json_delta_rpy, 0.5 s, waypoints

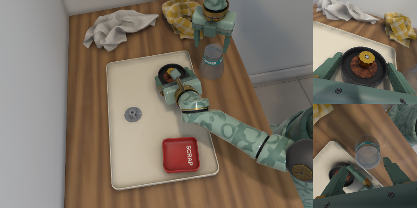R 444 -142 129, 1 -1 -100, -95 30 -1, 76. L 564 -99 34, 35 -86 -38, -93 -38 0, 94. Base. Camera 507 467 766, 12 -52 -84, -99 -7 -9

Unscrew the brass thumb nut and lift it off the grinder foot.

{"right": {"position": {"x": 64.6, "y": 20.6, "z": -7.7}, "rotation": {"roll": 0.4, "pitch": 0.1, "yaw": -51.4}}, "left": {"position": {"x": -0.1, "y": 0.2, "z": 0.6}, "rotation": {"roll": -0.1, "pitch": 0.0, "yaw": 0.0}, "grip": 0.76}, "base": {"forward": -0.1, "left": 0.0, "turn_left": 0.0}}
